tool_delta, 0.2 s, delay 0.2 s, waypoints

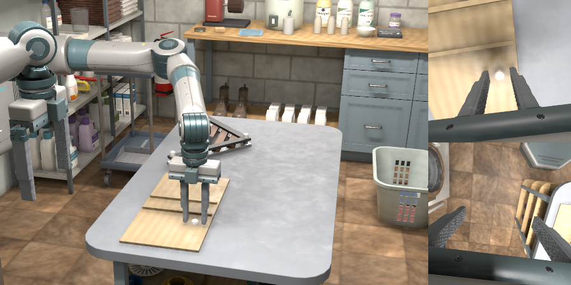R -314 491 1010, 0 100 0, 23 0 97, 128. L -44 784 1374, 0 100 0, 98 0 -22, 39. Base. Camera 815, 0 38 92, 100 -1 0

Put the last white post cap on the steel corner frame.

R500501499500500500500 L499500505500499499500 B500500500
